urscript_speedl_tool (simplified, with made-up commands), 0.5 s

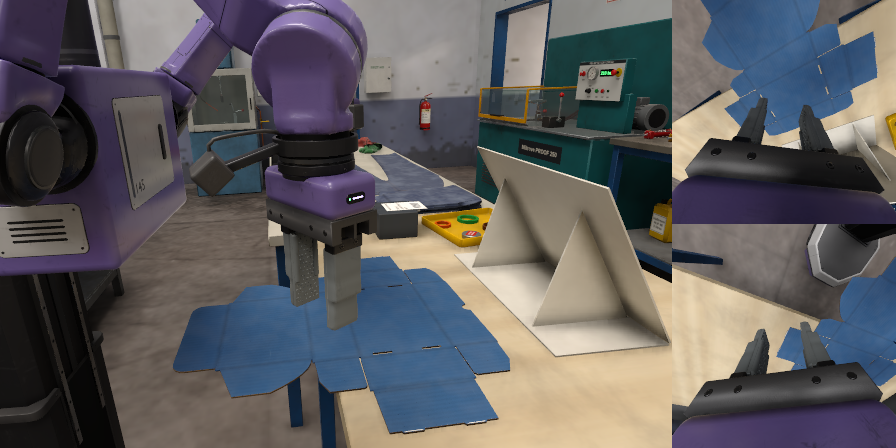R -19 190 354, -1 100 1, -64 -1 77, 46. L -5 146 697, 1 100 -2, 50 1 86, 46. Base. Camera 413, -1 31 95, 100 4 0

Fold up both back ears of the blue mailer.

right: speedl(in_tool([-0.074, 0.049, 0.106, -0.01, -0.03, -1.46]), a=5)
right: rq_move(131)
left: speedl(in_tool([0.078, 0.057, 0.128, 0.02, -0.03, 1.40]), a=5)
left: rq_move(130)
set_base([0.000, 0.000, 0.000])
